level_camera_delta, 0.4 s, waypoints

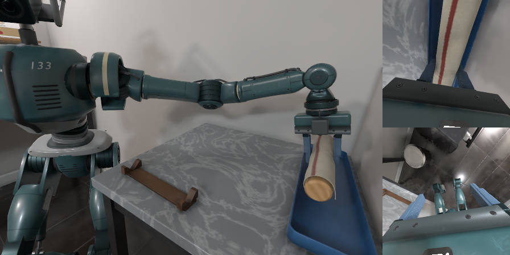R -443 6 193, 0 100 0, -98 0 -20, 110. L 347 224 421, 19 97 -15, 76 -24 -60, 48. Base. Camera 294, 1 33 94, 100 -3 0

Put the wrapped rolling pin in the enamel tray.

R499500500 L510510476499491499490 B500500500
